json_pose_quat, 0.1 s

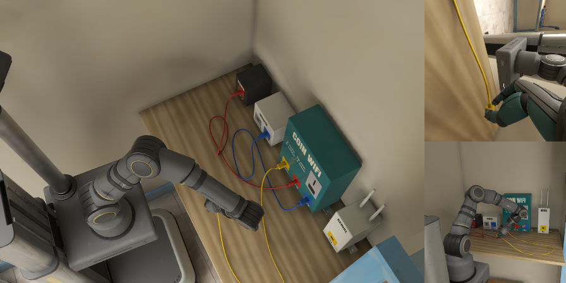R 390 -77 913, 31 66 -68, -95 21 -23, 2, tips 13 29 104, 13 49 105, 6 38 53. Base. Camera 251 -518 2254, 13 41 -90, 93 -37 -4
{"arm": {"position": [0.390, -0.077, 0.913], "rotation": [0.367, -0.610, 0.684, 0.157], "gripper": 0.002, "thumb": [0.013, 0.029, 0.104], "index": [0.013, 0.049, 0.105], "middle": [0.006, 0.038, 0.053]}, "base": [0.000, 0.000, 0.000]}

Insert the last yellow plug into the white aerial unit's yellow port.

{"arm": {"position": [0.423, -0.122, 0.930], "rotation": [0.420, -0.575, 0.702, 0.003], "gripper": 0.000, "thumb": [0.014, 0.042, 0.100], "index": [0.015, 0.037, 0.101], "middle": [0.006, 0.038, 0.052]}}
